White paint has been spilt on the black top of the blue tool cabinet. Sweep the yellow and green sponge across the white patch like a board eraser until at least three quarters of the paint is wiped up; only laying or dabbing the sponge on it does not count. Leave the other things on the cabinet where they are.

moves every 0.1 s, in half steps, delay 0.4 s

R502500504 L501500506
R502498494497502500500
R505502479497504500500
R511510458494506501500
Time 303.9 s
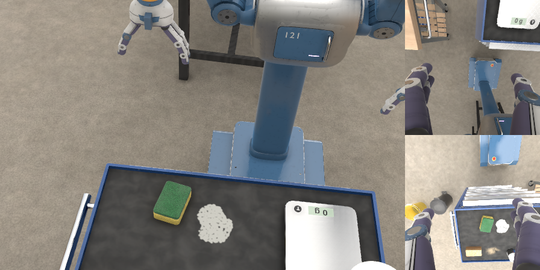C549 R479685474500600505599500490126t500425646i512574647m488574647e497638555 L626693439500600500401500511126t500575645i512426647m488426647e636637525

R517520440492506501500
R518532431492508501500
R520542430492510501500
R518552429489510502500
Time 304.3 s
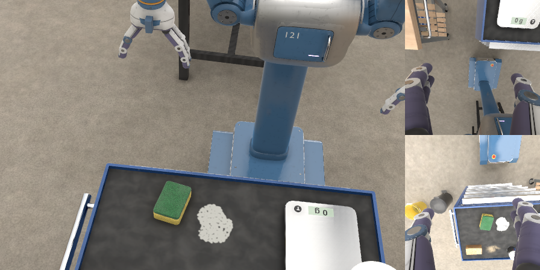C549 R480686469500600502599500487126t500425646i512574647m488574647e499638551 L626693439500600500401500511126t500575645i512426647m488426647e636637525

R517558433489508502500
R518564436490508503500
R517568440490508503500
R516568445492506501500
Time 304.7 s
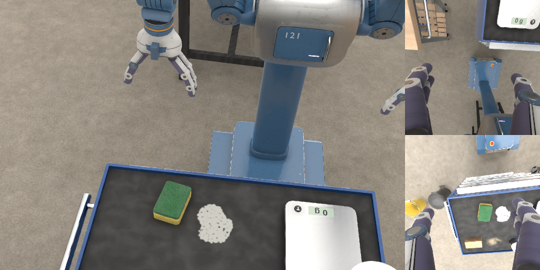C549 R484694453499600497598501481126t500425646i512574647m488574647e503641539 L626693439500600500401500511126t500575645i512426647m488426647e636637525

R514572444492506501500
R514574448492508501500
R514576451492508501500
R512572457492506501500
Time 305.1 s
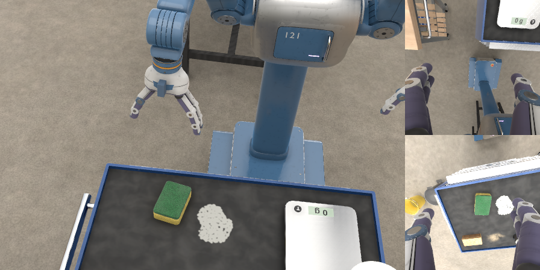C549 R488709438497600491597501476126t500425646i512574647m488574647e506646528 L626693439500600500401500511126t500575645i512426647m488426647e636637525

R509562464493504500500
R507548473494504501500
R506534485
R504520495497502500500
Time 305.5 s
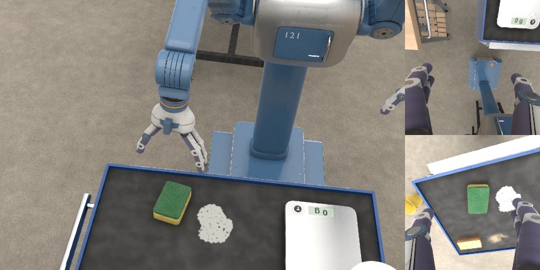C549 R490725426495599487596501471126t500425646i512574647m488574647e509653518 L626693439500600500401500511126t500575645i512426647m488426647e636637525

R502506501
hold
hold
hold
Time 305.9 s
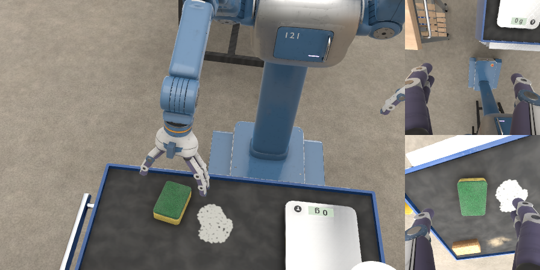C549 R492734420494599484595500469126t500425646i512574647m488574647e510657513 L626693439500600500401500511126t500575645i512426647m488426647e636637525

hold
hold
R498496509
hold
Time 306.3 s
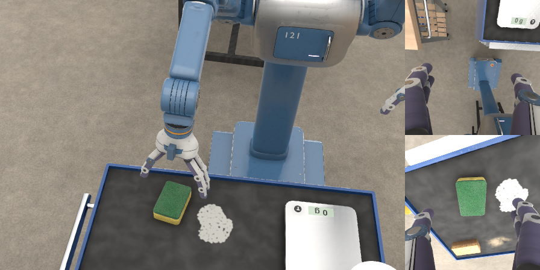C549 R492734420495599484595500469126t500425646i512574647m488574647e510657513 L626693439500600500401500511126t500575645i512426647m488426647e636637525

hold
hold
R499510504t500506500i500493500m500493500
R499526502t500512500i500488500m500488500
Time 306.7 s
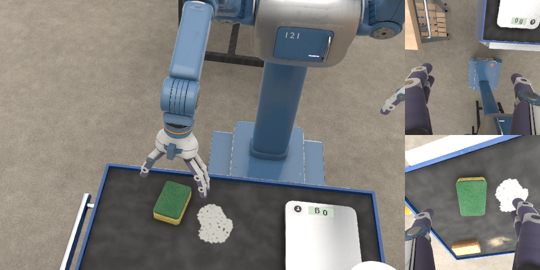C549 R492734421495599484595500469126t500425646i512574647m488574647e510657513 L626693439500600500401500511126t500575645i512426647m488426647e636637525

R496542499500502500500t500511500i500489500m500489500
R495552496t500509499i500490499m500490499
R496552499t500507500i500489500m500489500
R499544502t500506500i500489500m500489500
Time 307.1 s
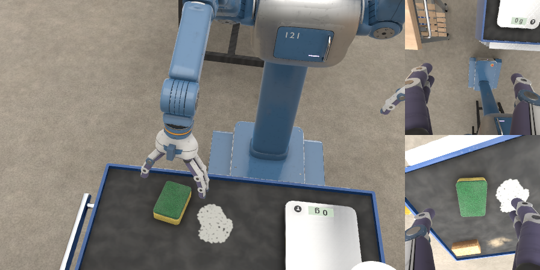C549 R492736420495599484595500469118t500431646i512567647m488567647e509658512 L626693439500600500401500511126t500575645i512426647m488426647e636637525

R499528504t500506500i500488500m500488500
R501514506t500507500i500489500m500489500
Rt500507500i500489500m500489500
Rt500508500i500489500m500489500
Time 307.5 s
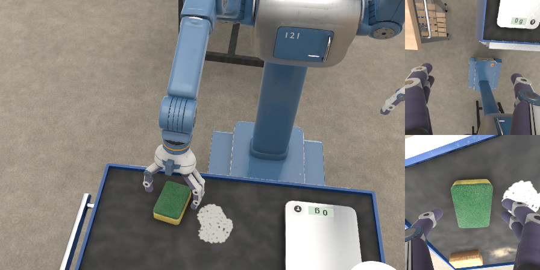C549 R491747419495599484595500468094t500442646i512553647m488553647e509662508 L626693439500600500401500511126t500575645i512426647m488426647e636637525

Rt500509500i500495500m500495500
Rt500509500i500495500m500495500
Rt500509500
Rt500499500
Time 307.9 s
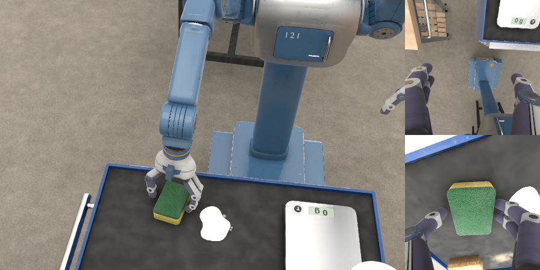C549 R491749419495599484595500468073t500450646i512540647m488540647e509663508 L626693439500600500401500511126t500575645i512426647m488426647e636637525

Rt500512498i500487498m500487498
Rt500525494i500478495m500478495
Rt500533491i500473493m500473493
Rt500525493
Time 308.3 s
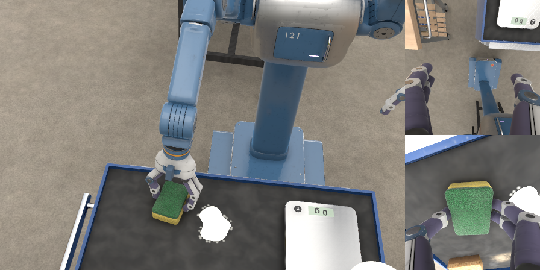C549 R491749419495599484595500468061t500458646i512536647m488536647e509663508 L626693439500600500401500511126t500575645i512426647m488426647e636637525

Rt500514497i500486498m500486498
Rt500506500i500492500m500493500
Rt500503500i500495500m500496500
R499496504t500504500i500495500m500496500
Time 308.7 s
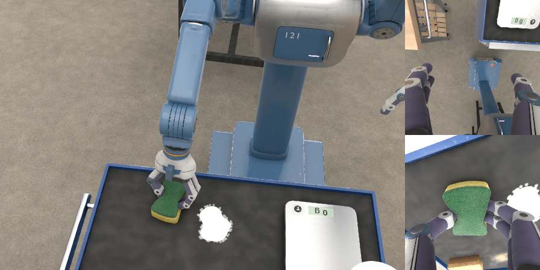C549 R491749419495599484595500468027t500475643i512520644m488519644e509663508 L626693439500600500401500511126t500575645i512426647m488426647e636637525

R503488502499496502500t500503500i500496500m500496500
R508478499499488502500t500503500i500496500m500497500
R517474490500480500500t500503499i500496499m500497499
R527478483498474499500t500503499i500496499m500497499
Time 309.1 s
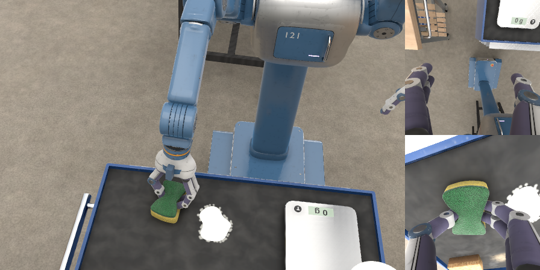C549 R491749418495599484595500468032t500471645i512520646m488520646e509663508 L626693439500600500401500511126t500575645i512426647m488426647e636637525

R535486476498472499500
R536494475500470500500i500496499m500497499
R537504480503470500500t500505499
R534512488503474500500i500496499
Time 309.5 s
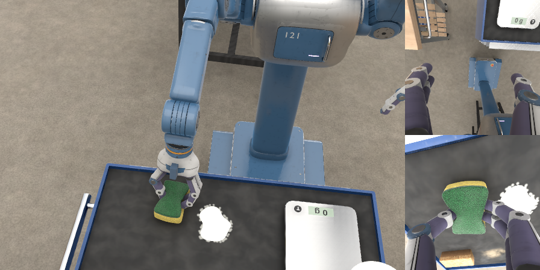C549 R494745415497598483598500481038t500467646i512522647m488522647e511664507 L626693439500600500401500511126t500575645i512426647m488426647e636637525

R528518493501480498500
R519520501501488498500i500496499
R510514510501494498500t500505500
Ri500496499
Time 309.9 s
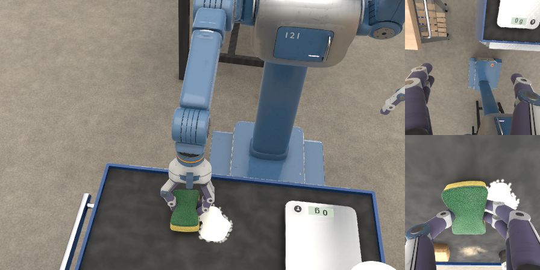C549 R502745409500599484600500503040t500466646i512523648m488523647e515670502 L626693439500600500401500511126t500575645i512426647m488426647e636637525

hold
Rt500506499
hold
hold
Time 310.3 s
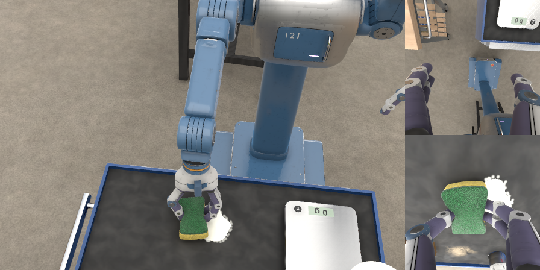C549 R504746406502599484600500509041t500465646i512523648m488523647e516673500 L626693439500600500401500511126t500575645i512426647m488426647e636637525

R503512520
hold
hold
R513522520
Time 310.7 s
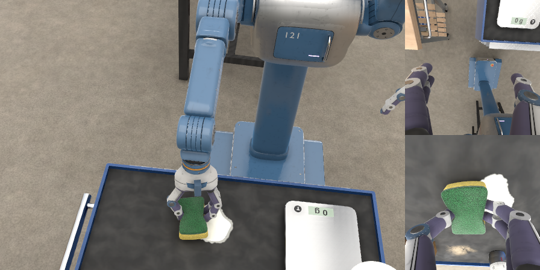C549 R504746406502599483600500509041t500465646i512523648m488523647e516673500 L626693439500600500401500511126t500575645i512426647m488426647e636637525

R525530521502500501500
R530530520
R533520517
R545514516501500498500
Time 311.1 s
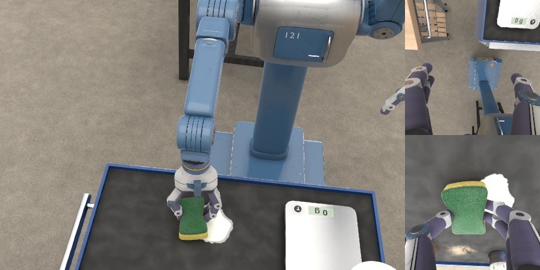C549 R505747406502599483600500509041t500465646i512523648m488523647e516673500 L626693439500600500401500511126t500575645i512426647m488426647e636637525

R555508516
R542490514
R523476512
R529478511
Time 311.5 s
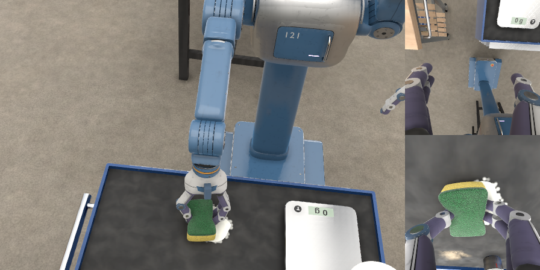C549 R512750407501598483600500509041t500464646i512523647m488522647e520671500 L626693439500600500401500511126t500575645i512426647m488426647e636637525

R545492513
R549508514
R544520515
R533522512
